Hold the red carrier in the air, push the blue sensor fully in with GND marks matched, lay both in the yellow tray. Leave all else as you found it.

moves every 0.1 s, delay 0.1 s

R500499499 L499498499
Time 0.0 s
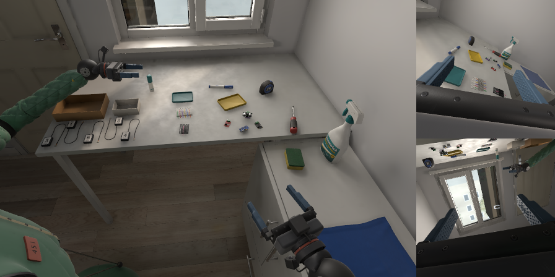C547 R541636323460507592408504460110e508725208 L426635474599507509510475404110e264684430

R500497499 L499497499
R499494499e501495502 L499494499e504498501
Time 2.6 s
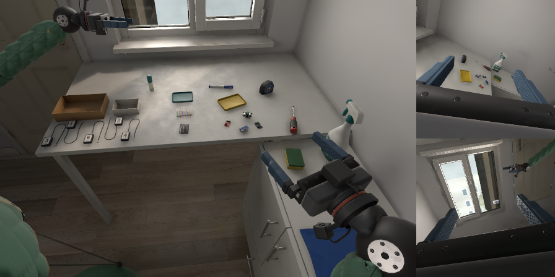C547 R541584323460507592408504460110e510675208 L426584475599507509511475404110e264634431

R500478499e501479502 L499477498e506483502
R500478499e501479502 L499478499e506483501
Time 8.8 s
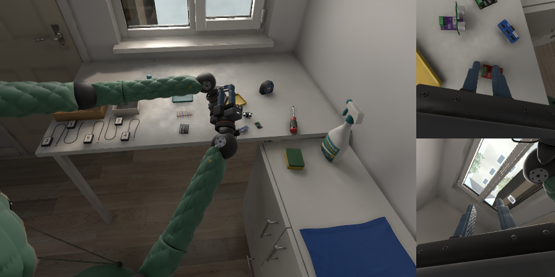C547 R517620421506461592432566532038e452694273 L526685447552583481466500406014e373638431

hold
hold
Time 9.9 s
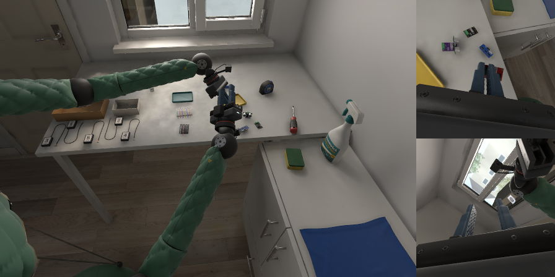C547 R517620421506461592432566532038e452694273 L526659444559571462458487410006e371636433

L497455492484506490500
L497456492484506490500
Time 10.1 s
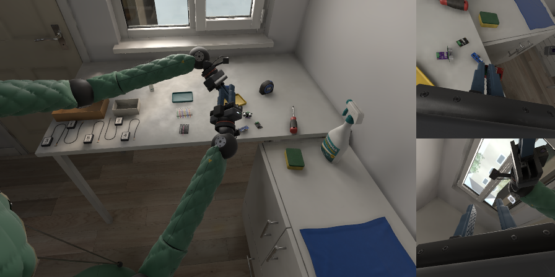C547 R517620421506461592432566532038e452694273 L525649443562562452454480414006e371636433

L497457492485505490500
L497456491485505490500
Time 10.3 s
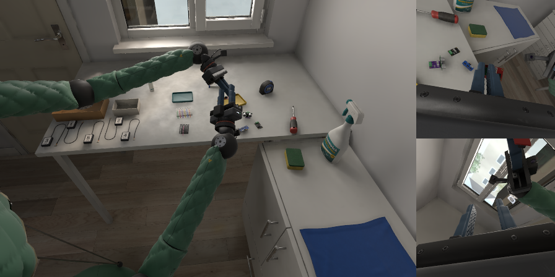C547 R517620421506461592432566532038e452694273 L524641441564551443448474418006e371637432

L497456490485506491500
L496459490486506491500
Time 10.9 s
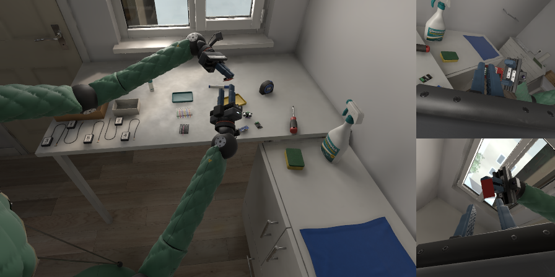C547 R517620421506461592432566532038e452694273 L522618436564521426435463434006e375640428

L499499493
hold
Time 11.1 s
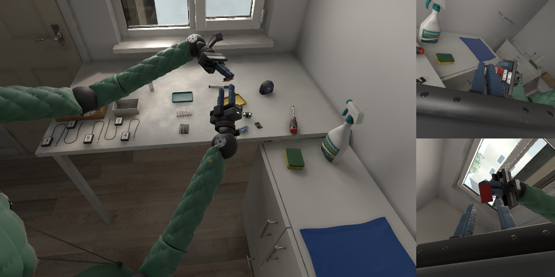C547 R517620421506461592432566532038e452694273 L522617434564518425434462435006e375642427

hold
hold
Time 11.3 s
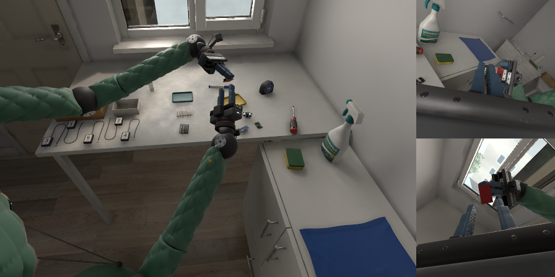C547 R517620421506461592432566532038e452694273 L522617433563518425434462435006e375642427

R501497506500500501500 L500498498
R502495513
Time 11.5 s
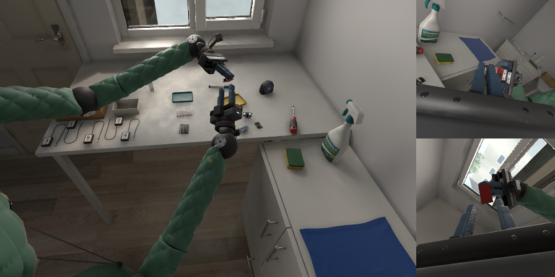C547 R517620421506461592432566532038e452694273 L522617433563519425434462435006e375642427

R501494515 L500498499500500499500
R500495513
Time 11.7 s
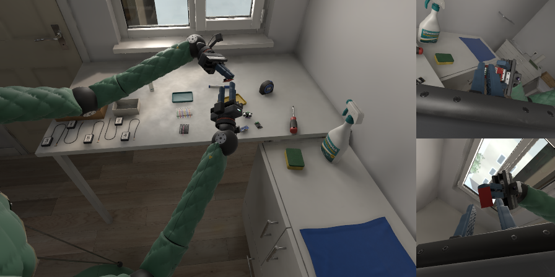C547 R518619425506461592431565532038e453693276 L522617433564519425434462435006e375642427

R500494509
R500494505 L499498498
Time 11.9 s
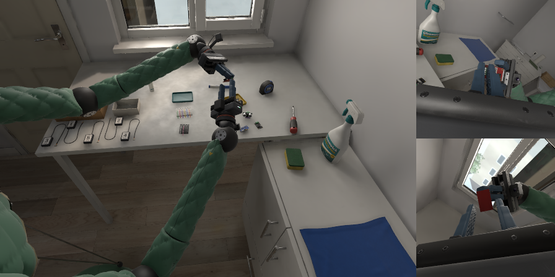C547 R518618428506461592431565532038e454692278 L522617434564518425434463435006e375642427

R500497502
hold
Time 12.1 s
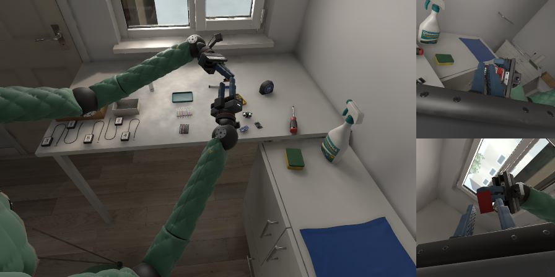C547 R518617429506461592431565532038e454691280 L522617433564518425434463435006e375642427

hold
R500498498500500500462
hold
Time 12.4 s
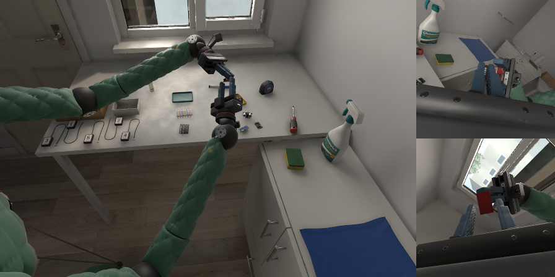C547 R518617429506461592431565532038e455691280 L522617433564518425434463435006e375642427

hold
hold
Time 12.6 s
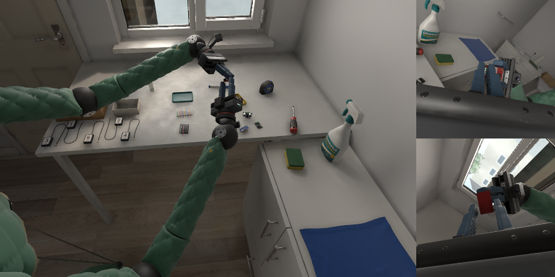C547 R518617429506461592431565532025e455691280 L522617433564518425434463435006e375642427

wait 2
L500499498500500500510
hold
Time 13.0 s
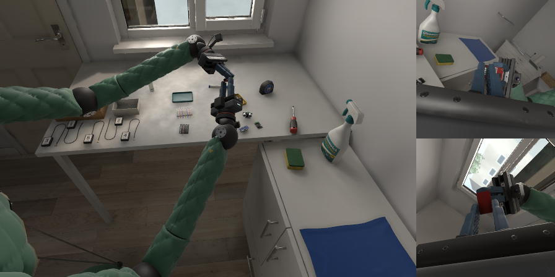C547 R518617429506462592431565532024e455691280 L522617433564518425434463435006e375642427

hold
hold
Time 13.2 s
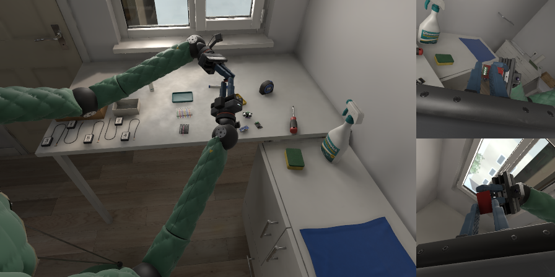C547 R518617429506462592431565532024e455691280 L522617433564518425434463435016e375642427

L497496504
L492491513501500500500
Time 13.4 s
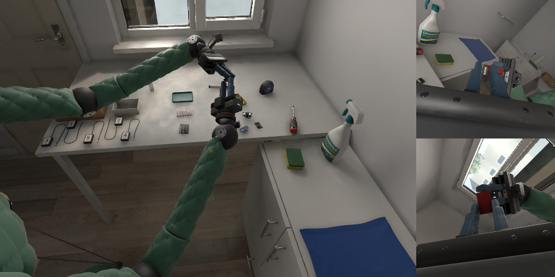C547 R518617429506461592431565532024e455691280 L522617433564518425434463435016e375642427

L493494521504502501500e509484507
L500504526509504502500e520475508
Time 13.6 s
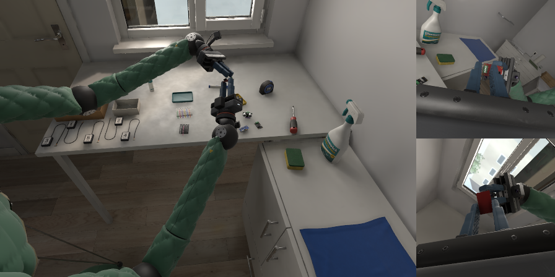C547 R518617429506461592431565532024e455691280 L520616437564519425434463435016e374641428

L509518521513506503500e527472506
L514530510517507503500e529474503
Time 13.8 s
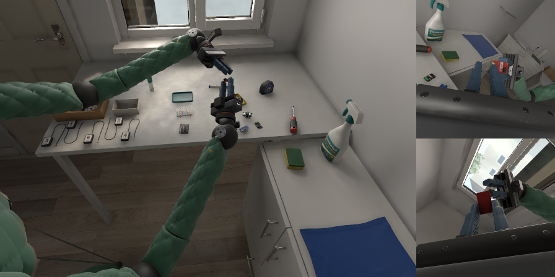C547 R518617429506461592431565532024e455691280 L521618443560525424432467435016e376637430

L515538499518508503500
L515540495519508503500
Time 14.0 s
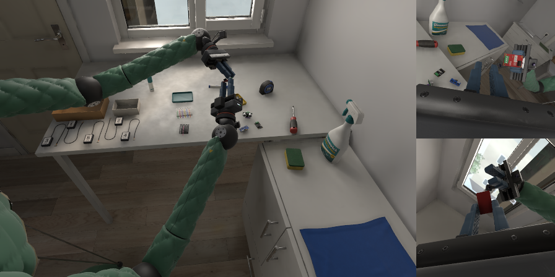C547 R518618429506462592431565532024e455691280 L524625445556535425429473435016e380632431

L514541493519508504540
L514543492519508504540
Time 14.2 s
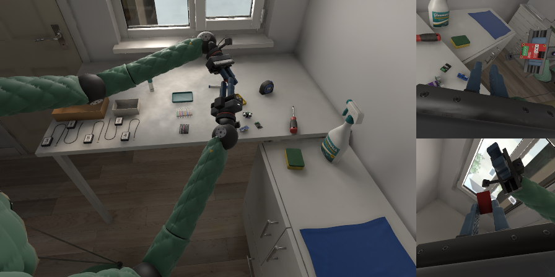C547 R518617429506461592431565532024e455691280 L527634444551546427426480436016e384629431

L515543492518508504540
L515543492518507503520
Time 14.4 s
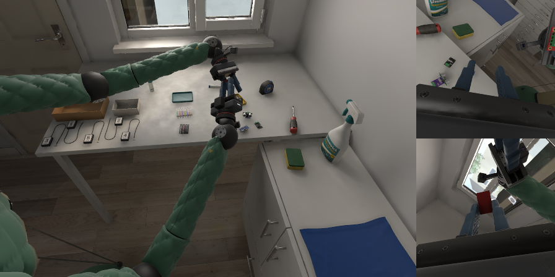C547 R518617429506461592431565532024e455691280 L530643442545557431422486439049e388627430

L515545492518507503500
L515549491518508503500
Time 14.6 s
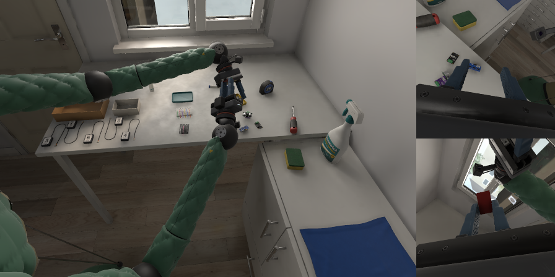C547 R518617429506461592431565532024e455691280 L534653441540566436419492441058e393625429

L514548490515507503500
L512544490511504502500
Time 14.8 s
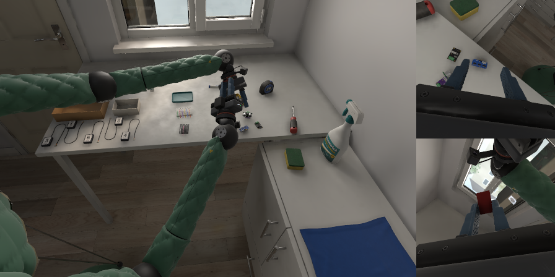C547 R518617429506461592431565532024e455691280 L537664439534574442416497446058e397624426

L507534492507502501500
L504525493
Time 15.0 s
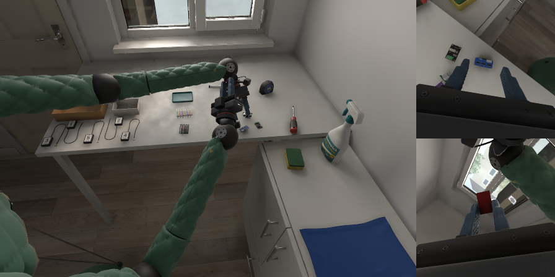C547 R518617429506461592431565532024e455691280 L539673437532578446415499448058e401624424

L501513496
L499505497
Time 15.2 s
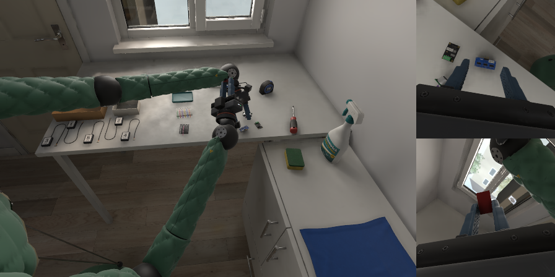C547 R518617429506461592431565532024e455691280 L540678436532579447414500448058e403625422

L499499498
hold
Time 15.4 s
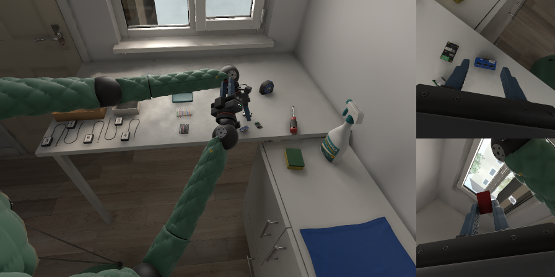C547 R518617429506461592431565532024e455691280 L540678436532579447414500448058e403625421

hold
L501503496
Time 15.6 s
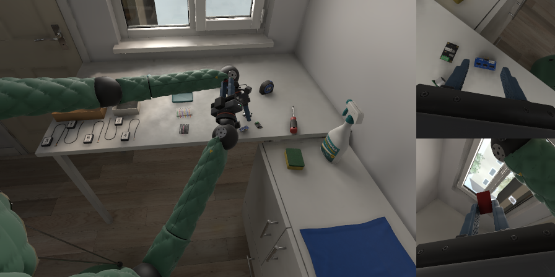C547 R518617429506461592431565532024e455691280 L540679436532579448414500448058e403626421

L503509492
L504511490
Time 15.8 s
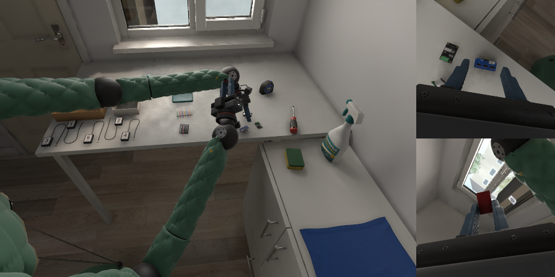C547 R518617429506461592431565532024e455691280 L541680435532579448414500448058e404626421

L503508492
L501505495
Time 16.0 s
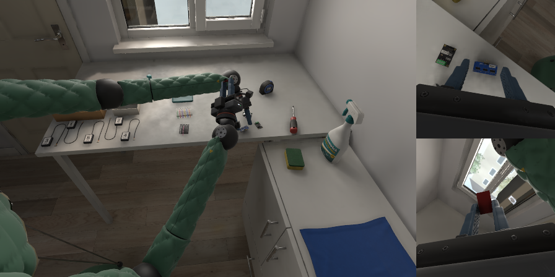C547 R518617429506461592431565532024e455691280 L542682433532579447414500448058e405627419

L500503496
L500501497
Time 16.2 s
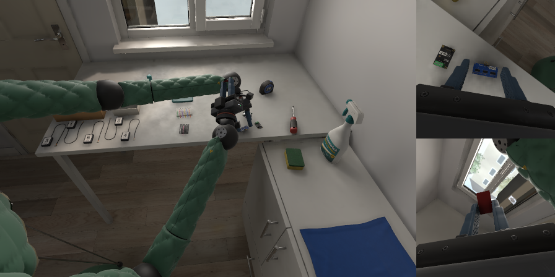C547 R518617429506461592431565532024e455691280 L543684432532579448414500448058e405627418

hold
hold
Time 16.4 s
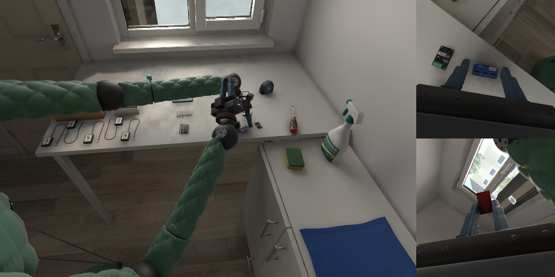C547 R518617429506461592431565532024e455691280 L543684432532579447414500448058e406627418

hold
L498497500
L498497500500500500460
L498497500500500500460
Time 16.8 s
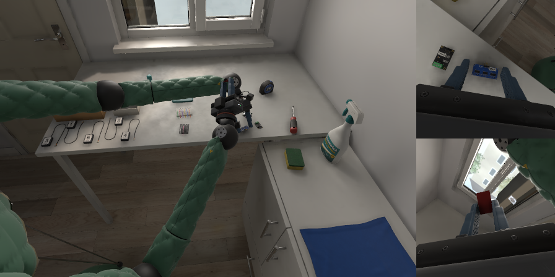C547 R518617429506461592431565532024e455691280 L543684432532579448414500448058e406627418

L499497499500500500460
L499498499500500500460
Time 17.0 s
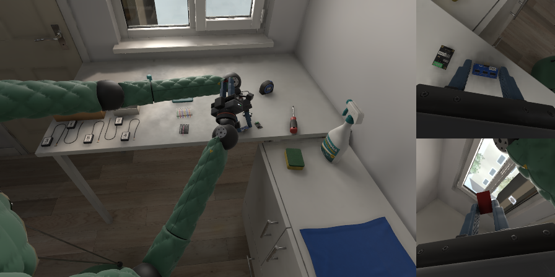C547 R518617429506461592431565532024e455691280 L543684432532579447414500448044e406627418

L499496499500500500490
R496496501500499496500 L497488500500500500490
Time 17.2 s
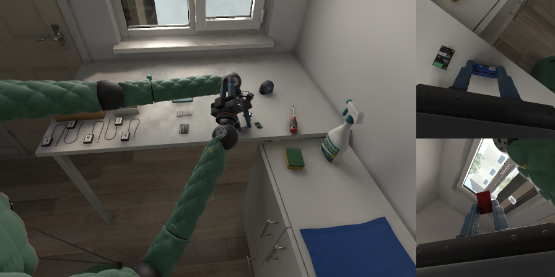C547 R518617429506461592431565532024e455691280 L543684432532579447414500448044e406627418

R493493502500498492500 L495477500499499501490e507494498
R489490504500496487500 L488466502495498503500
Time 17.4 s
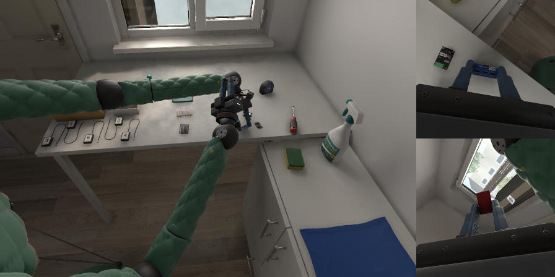C547 R517617429504461592433568531024e455691280 L542681432532579447415500448044e405627419

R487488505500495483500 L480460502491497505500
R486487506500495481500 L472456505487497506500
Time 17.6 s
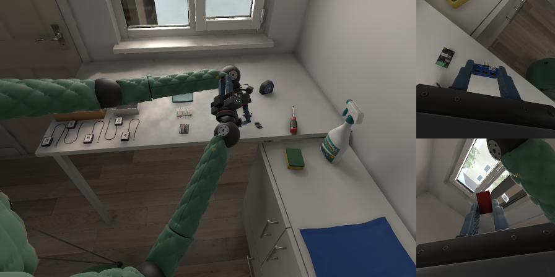C547 R515615430497461592440574529024e457690280 L540674433530578445416495447045e403627420

R485488506499495481500 L468457505485496507500
R485488506499494481500 L467459505484496508500
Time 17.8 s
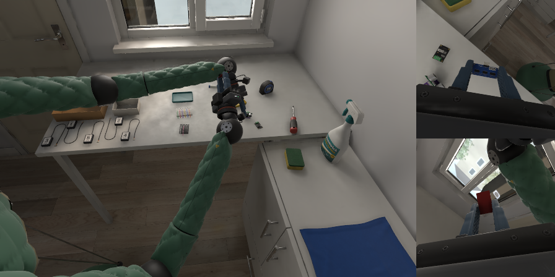C547 R512613432489462592449582528024e461688281 L534665434529573438417486445044e399626424

R485488505500494480500 L467460505484496509500
R486488505500495480500 L467462505484496509500
